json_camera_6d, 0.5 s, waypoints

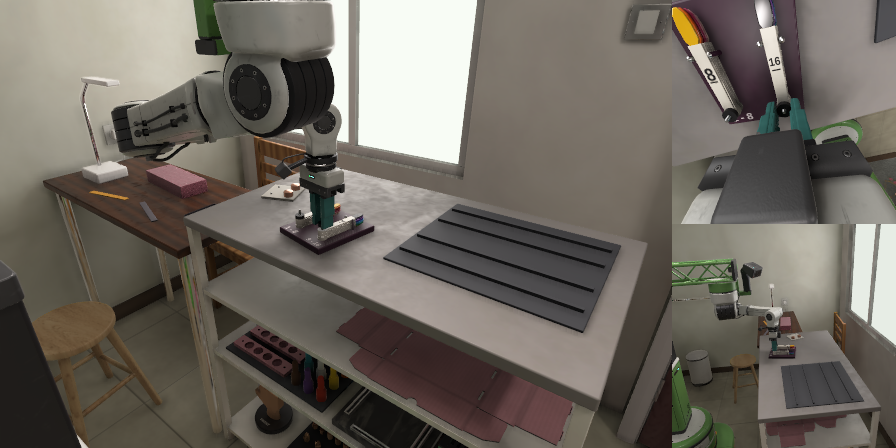R -29 -9 956, 1 90 44, 66 32 -68, 20. Base. Camera 1321, -1 -90 -44
{"arm": {"position": [-0.029, -0.009, 0.956], "rotation": [0.751, -0.297, 0.590, 0.660, 0.320, -0.679], "gripper": 0.020}, "base": [0.000, 0.000, 0.000]}

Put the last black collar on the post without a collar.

{"arm": {"position": [-0.030, -0.007, 0.957], "rotation": [0.751, -0.298, 0.589, 0.660, 0.320, -0.679], "gripper": 0.015}, "base": [0.000, 0.000, 0.000]}
